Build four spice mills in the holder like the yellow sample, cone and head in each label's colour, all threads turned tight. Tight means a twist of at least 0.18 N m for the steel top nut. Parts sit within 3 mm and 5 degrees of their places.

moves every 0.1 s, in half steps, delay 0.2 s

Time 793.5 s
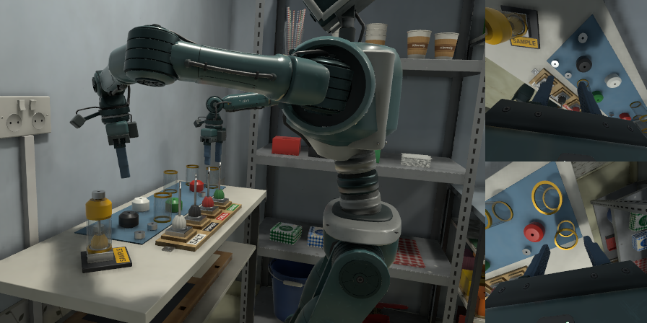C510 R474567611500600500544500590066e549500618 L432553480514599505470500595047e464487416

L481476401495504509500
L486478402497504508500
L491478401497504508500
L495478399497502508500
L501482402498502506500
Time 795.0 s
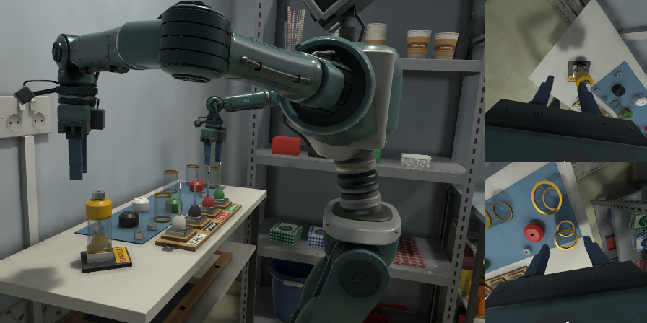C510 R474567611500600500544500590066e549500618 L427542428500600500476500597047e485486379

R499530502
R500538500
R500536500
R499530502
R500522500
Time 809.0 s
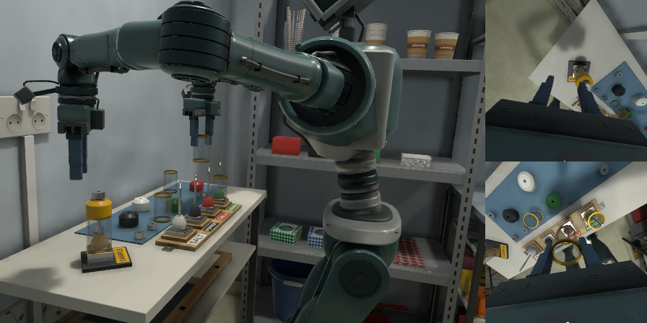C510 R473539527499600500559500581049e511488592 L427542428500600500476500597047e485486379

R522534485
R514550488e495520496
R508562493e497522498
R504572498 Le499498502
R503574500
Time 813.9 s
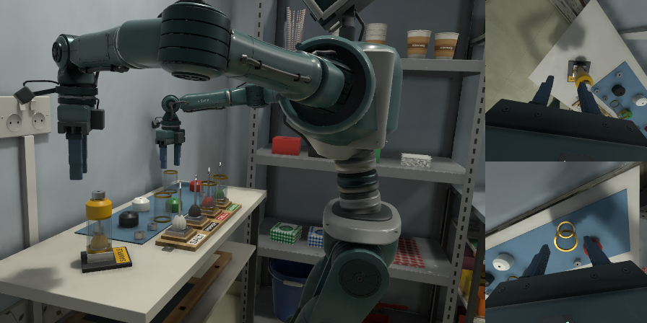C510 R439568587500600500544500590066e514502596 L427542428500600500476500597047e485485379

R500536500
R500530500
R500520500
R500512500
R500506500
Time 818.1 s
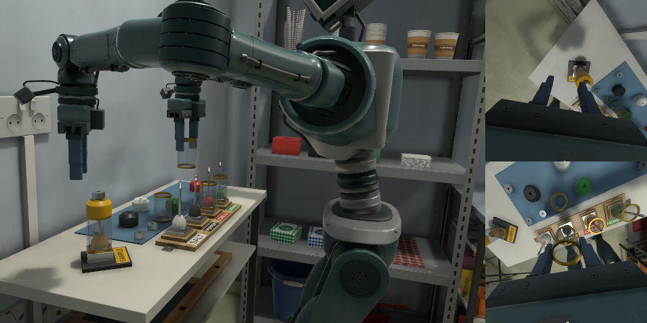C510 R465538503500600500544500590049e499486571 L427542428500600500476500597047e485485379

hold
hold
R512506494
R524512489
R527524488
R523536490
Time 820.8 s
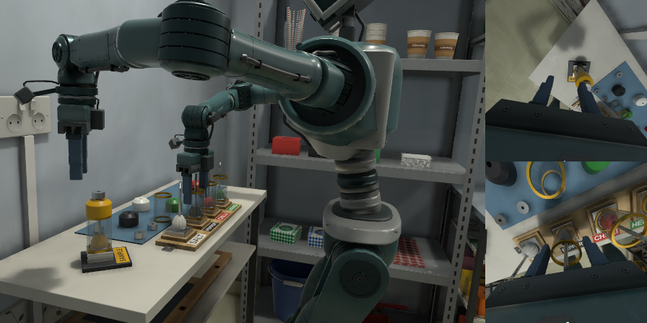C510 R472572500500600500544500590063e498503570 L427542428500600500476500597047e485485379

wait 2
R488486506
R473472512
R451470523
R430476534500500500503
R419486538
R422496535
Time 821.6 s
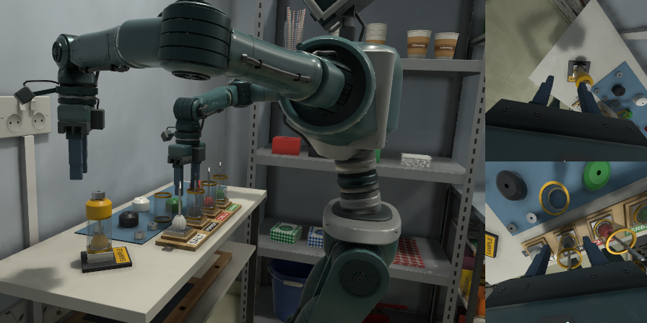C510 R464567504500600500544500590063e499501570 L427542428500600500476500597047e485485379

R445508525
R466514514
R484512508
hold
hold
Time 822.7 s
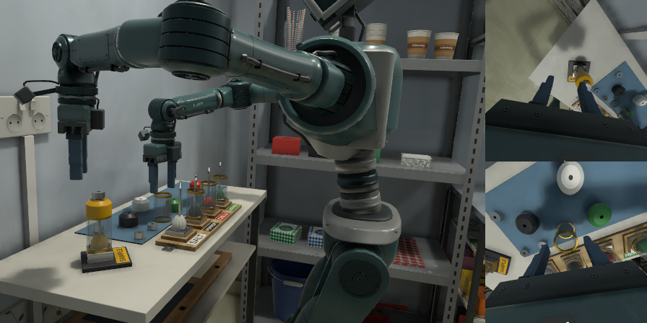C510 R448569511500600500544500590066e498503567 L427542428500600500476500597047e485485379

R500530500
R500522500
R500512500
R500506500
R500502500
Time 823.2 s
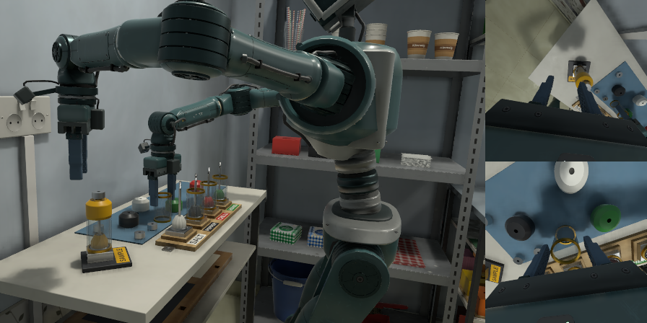C510 R448578511500600500544500590066e498507566 L427542428500600500476500597047e485485379

hold
R501500498500500500478
hold
R500500500
hold
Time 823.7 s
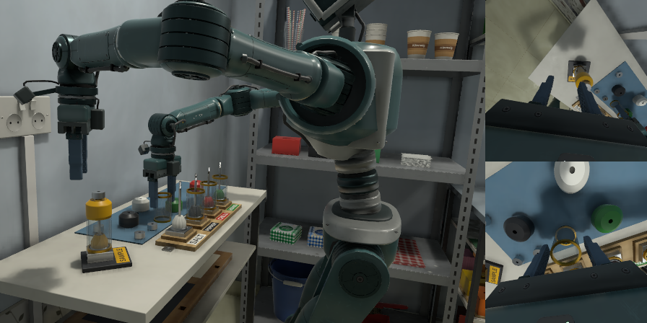C510 R448579511500600500544500590064e498508566 L427542428500600500476500597047e485485379

hold
hold
R500500500500502500494
hold
hold
hold
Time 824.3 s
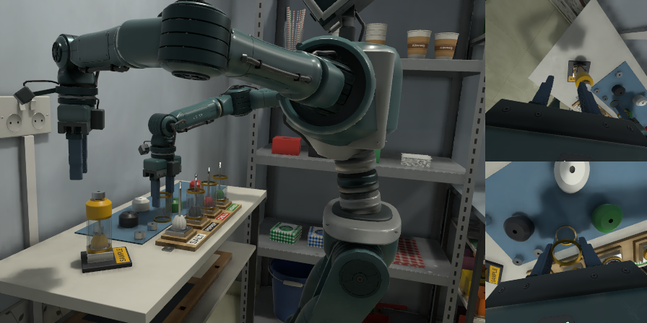C510 R448579511500600500544500590048e498508566 L427542428500600500476500597047e485485379

hold
R503480492
R506458482
R510438467
R515426456
R516420447
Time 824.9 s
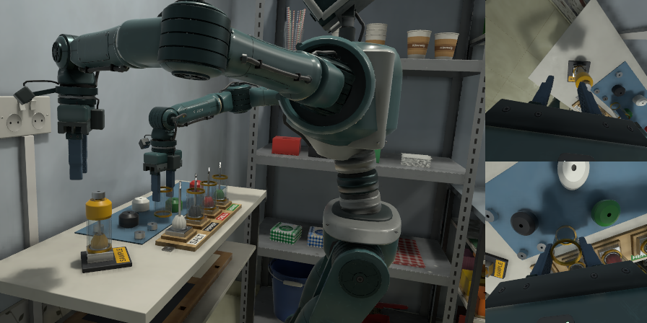C510 R449572508500600500545500590048e497505566 L427542428500600500476500597047e485485379

R519422444
R520424442
R520424439
R520428439
R519434441
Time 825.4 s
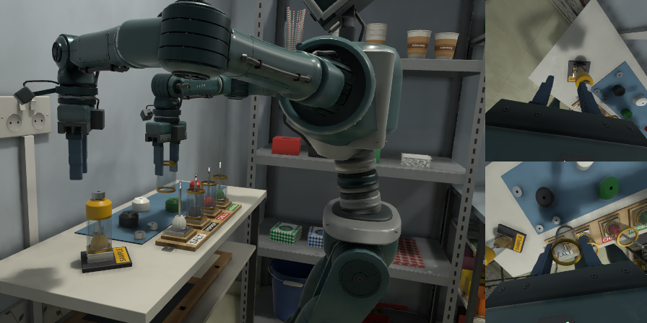C510 R455551493500600500544500590048e495495558 L427542428500600500476500597047e485485379

R516456454
R510478467
R505492484
R501498496
hold
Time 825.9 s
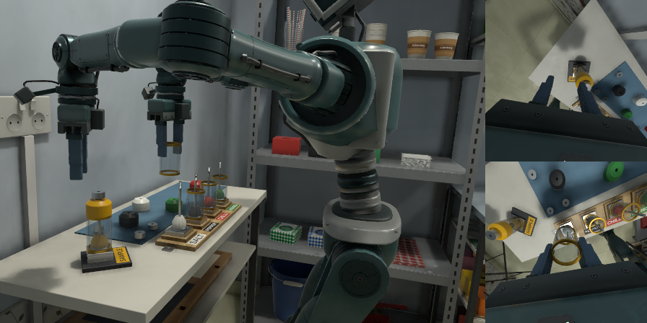C510 R459539480500600500544500590048e494487548 L427542428500600500476500597047e485485379

R500500500
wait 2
R512506494
R527514488
R530524488
R524536489
R517550491e498518499
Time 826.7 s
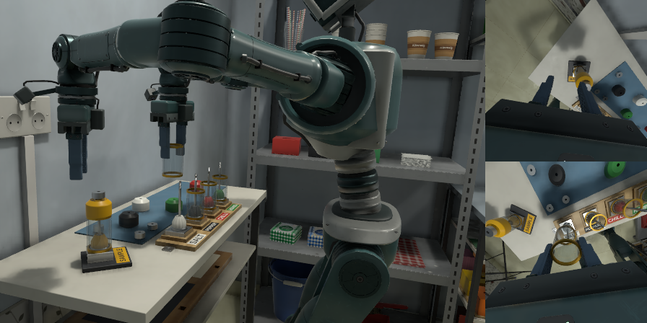C510 R462540479500600500544500590048e494488547 L427542428500600500476500597047e485485379

R512562494
R504570498
R501574498
R500568500
R500560500
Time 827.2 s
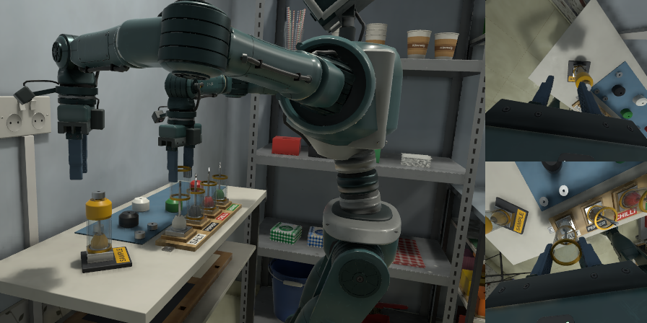C510 R466555477500600500544500590048e494494547 L427542428500600500476500597047e485485379

R500544500
R500528500
R502520501
R500514500
R500510500
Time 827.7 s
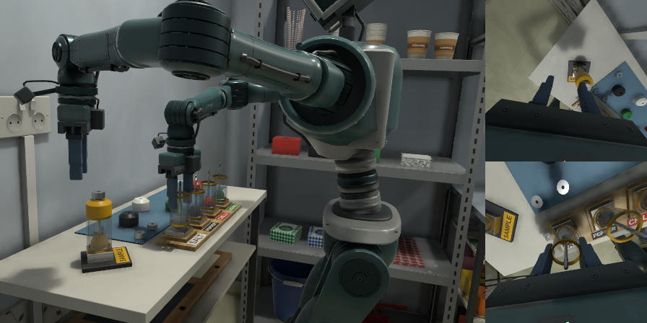C510 R466569477500600500544500590048e494502546 L427542428500600500476500597047e485485379

R500508500
hold
R500502500
hold
hold
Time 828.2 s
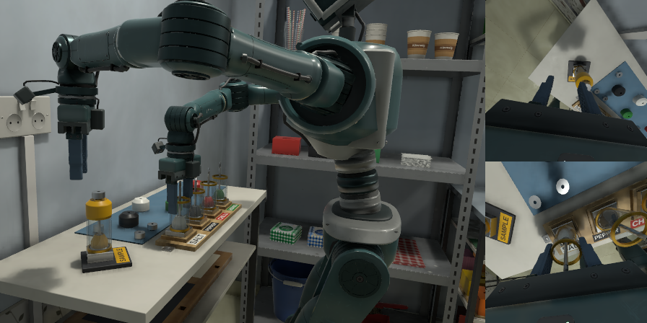C510 R466572477500600500544500590048e494503546 L427542428500600500476500597047e485485379

R500502500500500500515
hold
hold
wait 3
R500478500
R498454503
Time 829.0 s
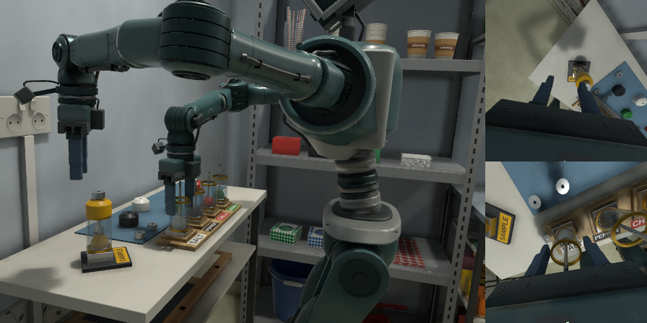C510 R466572477500600500544500590063e494503546 L427542428500600500476500597047e485485379

R486438512
R469438526
R453458550
R444482571500498500505
R447502583
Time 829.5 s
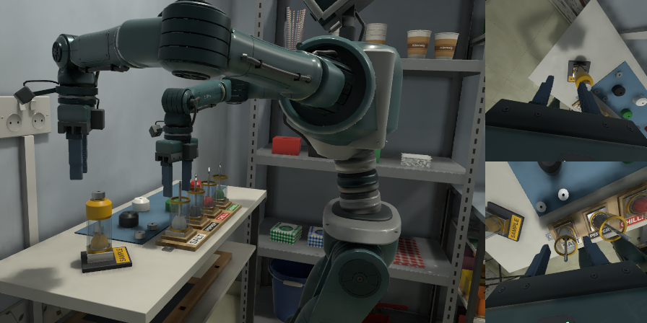C510 R462560480500600500544500590063e494497548 L427542428500600500476500597047e485485379

R455518589
R467528594
R477534594
R490538594
R501542592
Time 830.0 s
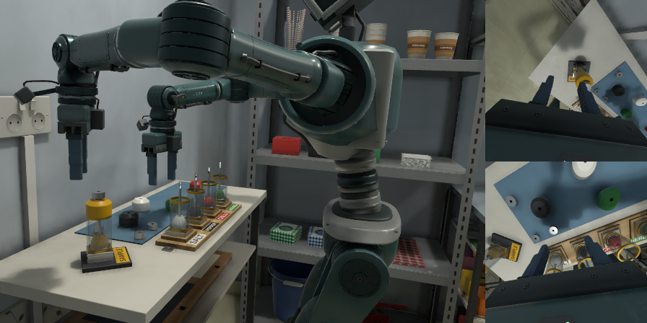C510 R450561503500600500544500590068e496498562 L427542428500600500476500597047e485485379

R511544590
R518544583
R519538560
R514530537
R509518517
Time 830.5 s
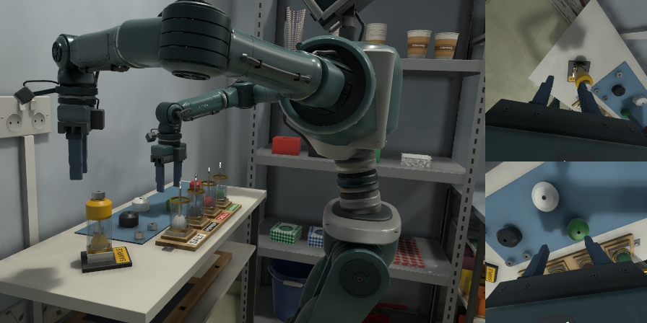C510 R450573528500600500544500590068e503503580 L427542428500600500476500597047e485485379

hold
hold
hold
hold
R498508499
R498516499
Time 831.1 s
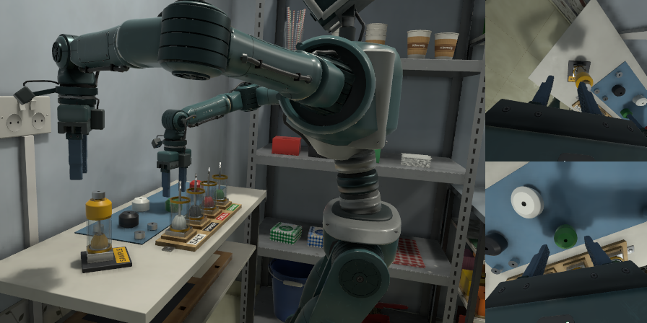C510 R452577533500600500544500590068e505504584 L427542428500600500476500597047e485485379

R500526500
R500534500
R500534500
R500528500
R500520500
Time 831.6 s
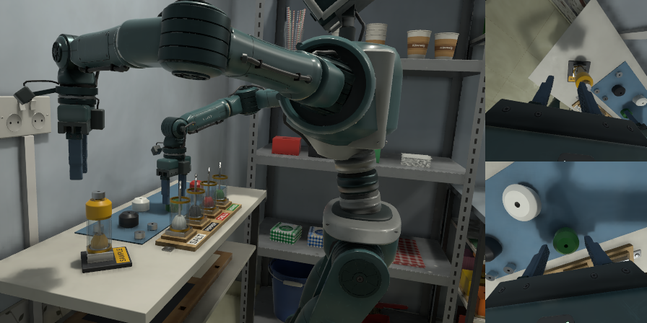C510 R452583533500600500544500590068e505507583 L427542428500600500476500597047e485485379

R500512500
hold
hold
R500500500500500500460
R500500500500500500460
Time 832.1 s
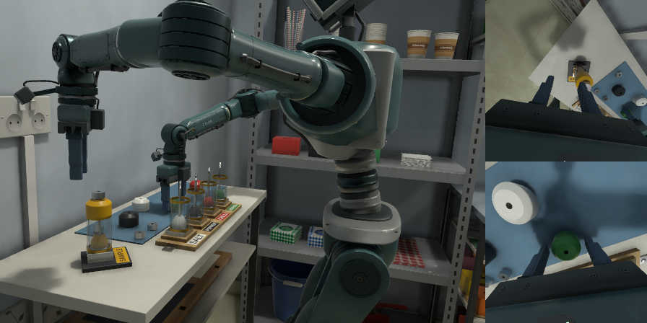C510 R452587533500600500544500590068e505510582 L427542428500600500476500597047e485485379

R500500500500500500460
R500500500500500500460
R500500500500500500490
R500500500500500500490
R500500500500500500490
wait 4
R503480502
R509456505
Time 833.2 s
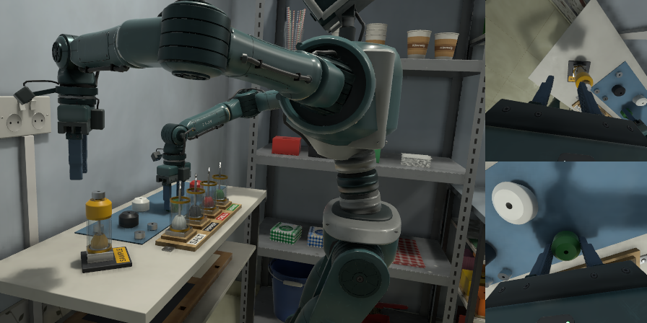C510 R452587533500600500544500590051e505510582 L427542428500600500476500597047e485485379

R521434512
R535422520
R543416526
R548418530
R552422531
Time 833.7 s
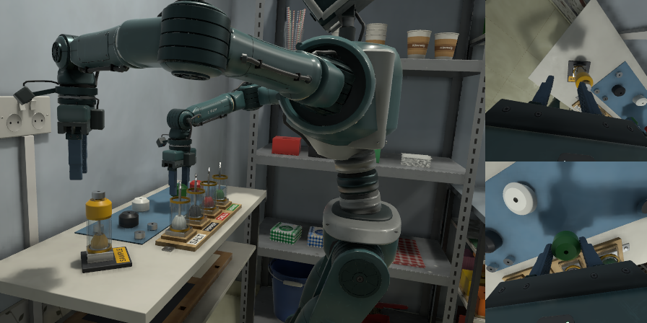C510 R457574535499600500544500590051e508502589 L427542428500600500476500597047e485485379

R556426532e544458547
R557430535e548460546
R555438533e549466541
R546460526
R532480518
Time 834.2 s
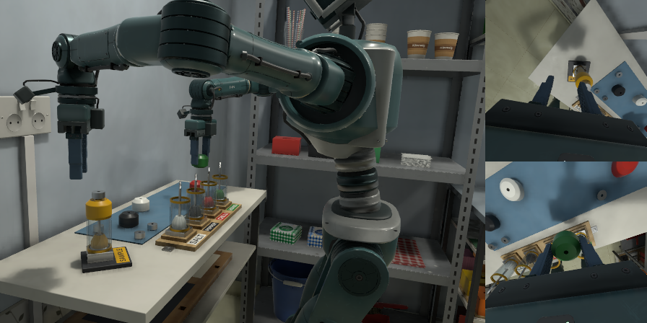C510 R471553544499600500544500590051e520491602 L427542428500600500476500597047e485484379

R517494511
hold
hold
hold
hold
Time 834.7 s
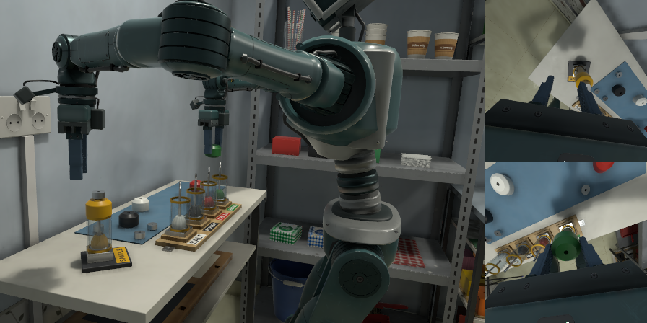C510 R479547549500600500544500590051e527488607 L427542428500600500476500597047e485485379

R508500496
R517500491
R521504489
R520506490
R516510492
R512510494
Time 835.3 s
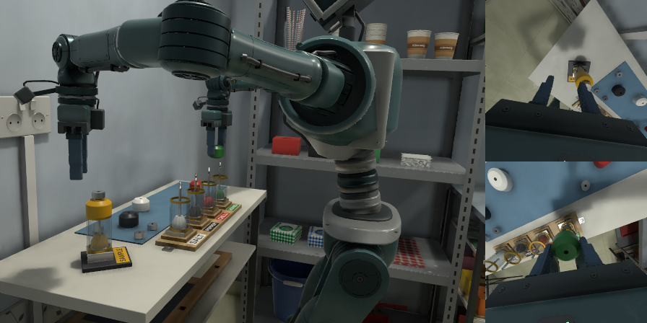C510 R482547547500600500544500590051e527488608 L427542428500600500476500597047e485485379

R508510496
R501510498
R500514500
R500518500
R500526500
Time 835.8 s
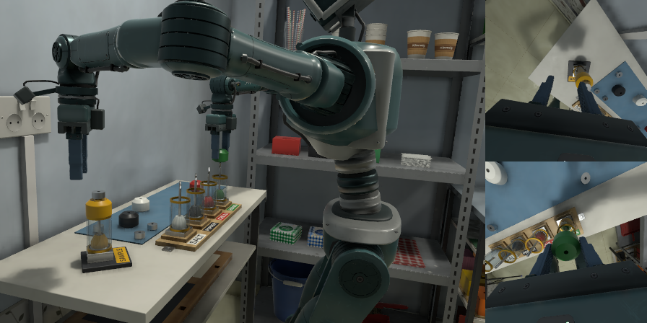C510 R485550546500600500544500590051e527490608 L427542428500600500476500597047e485485379

R500532500
R500532500
R501532498
R500526500
R500518500
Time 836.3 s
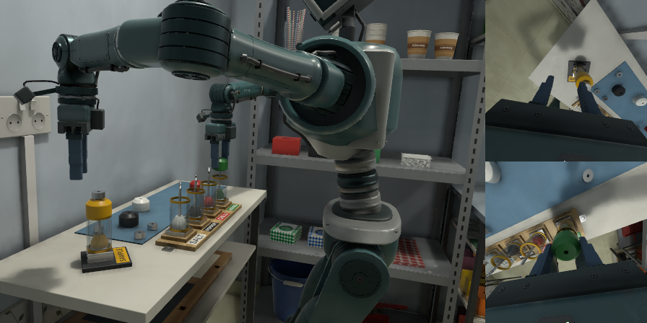C510 R485558545500600500544500590051e527493608 L427542428500600500476500597047e485485379

R500512500
R500510500
R500506500
hold
R500502500
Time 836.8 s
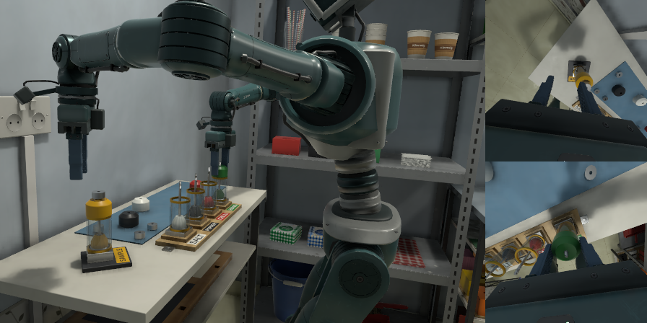C510 R485563545500600500544500590051e527496608 L427542428500600500476500597047e485485379

hold
R500502500500500500514
hold
hold
hold
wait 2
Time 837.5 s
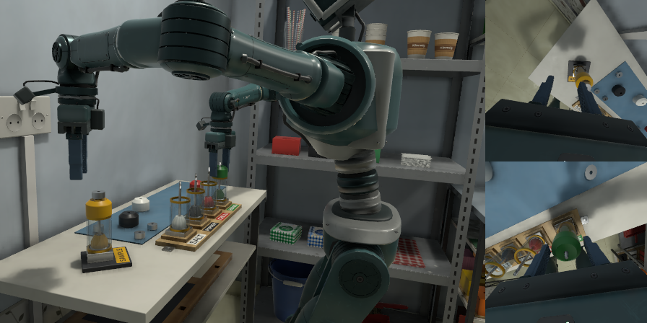C510 R485563545500600500544500590065e526496608 L427542428500600500476500597047e485485379

R484494508
R465490518
R447496535e494492498
R435506550e494498498
R434512565e498504499
R440518573500500500503e502506501
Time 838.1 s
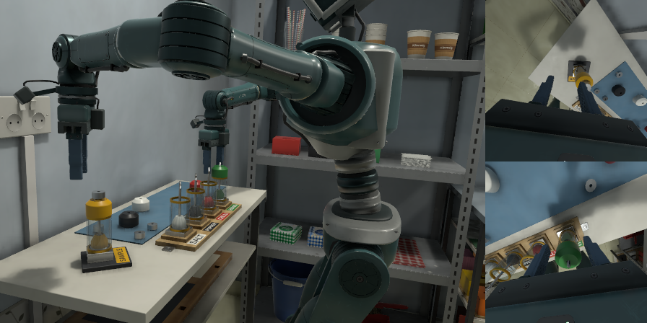C510 R478562550500600500544500590065e526495607 L427542428500600500476500597047e485485379

R451522578
R460524583
R472526587
R483528589
R495530587
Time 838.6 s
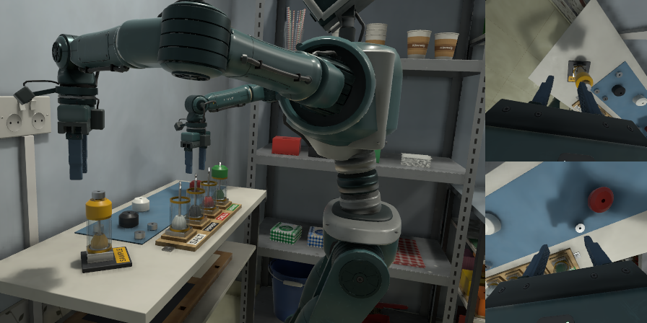C510 R463567570500600500544500590068e526497608 L427542428500600500476500597047e485485379

R502530581
R506528561
R507522536
R505512517
hold
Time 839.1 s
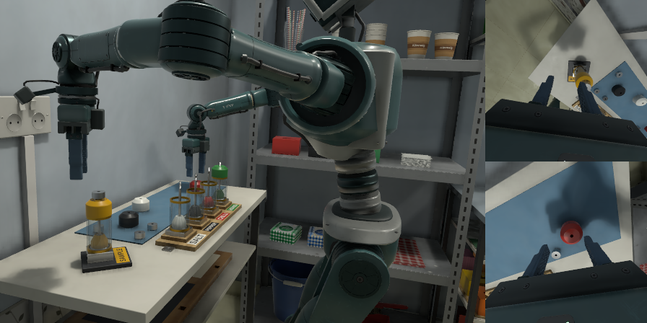C510 R461575592500600500544500590068e532501611 L427542428500600500476500597047e485485379

hold
hold
hold
R500508500
R499516502
R499528502
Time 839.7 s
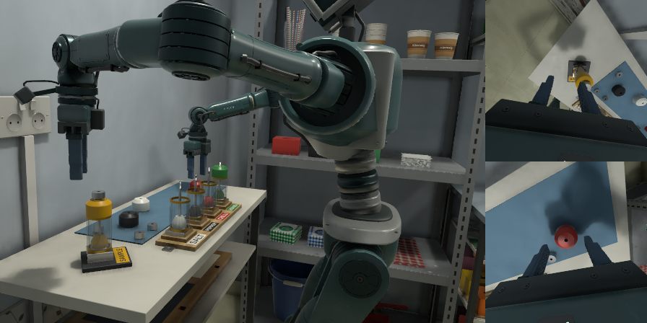C510 R462577594500600500544500590068e533502611 L427542428500600500476500597047e485485379

R500534500
R500534500
R500528500
R501520498
R500512500
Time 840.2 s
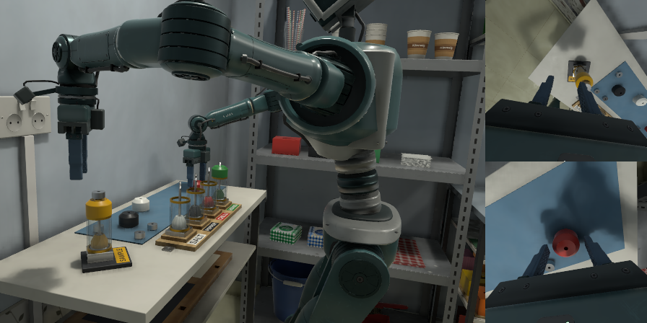C510 R461585594500600500544500590068e531505610 L427542428500600500476500597047e485485379

hold
hold
R500500500500500500460
R500500500500500500460
R500500500500500500460
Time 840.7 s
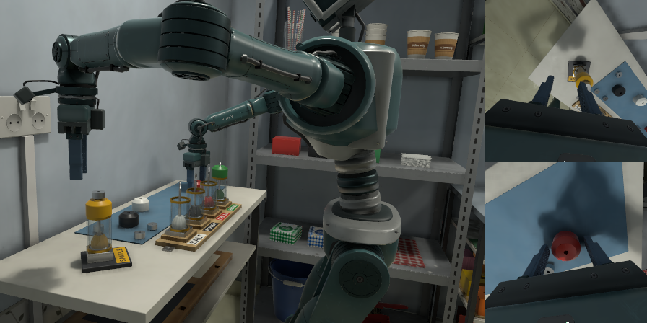C510 R461587594500600500544500590067e531507610 L427542428500600500476500597047e485485379

R501500498500500500460
R501500498500500500490
R500500500500500500490
R499500502500500500490
hold
R500500500
hold
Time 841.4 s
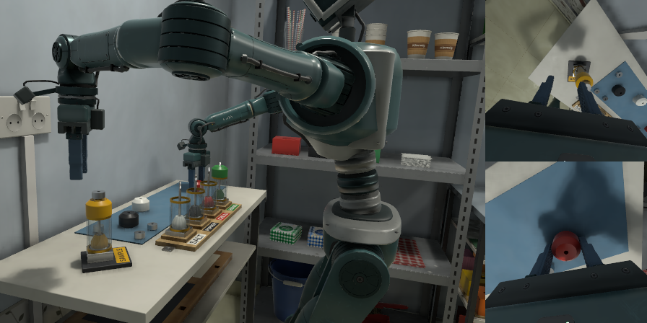C510 R461587594500600500544500590050e531507610 L427542428500600500476500597047e485485379

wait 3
R501476493
R502450484
R505430461
R510422439e502462504
R511426425e490460497
R512434413
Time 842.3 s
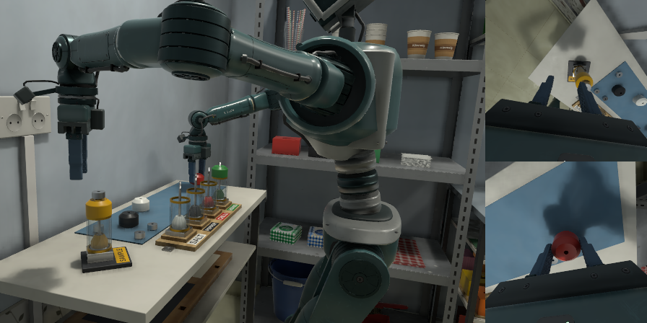C510 R462577590500600500544500590050e532502611 L427542428500600500476500597047e485485379

R515442407
R513444406
R514452404
R515456400
R515458400
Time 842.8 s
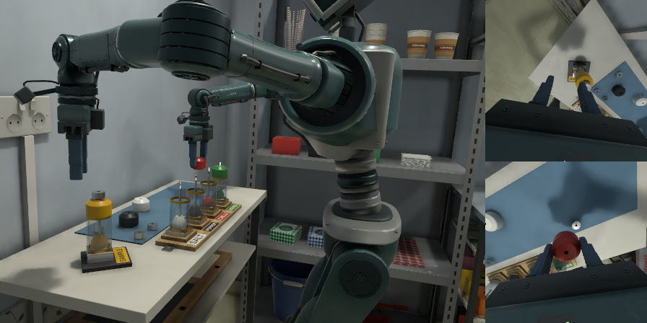C510 R466559566500600500544500590050e528494608 L427542428500600500476500597047e485485379

R515462400
R516466398
R514472402e452480447
R512486423e463484456
R508498448
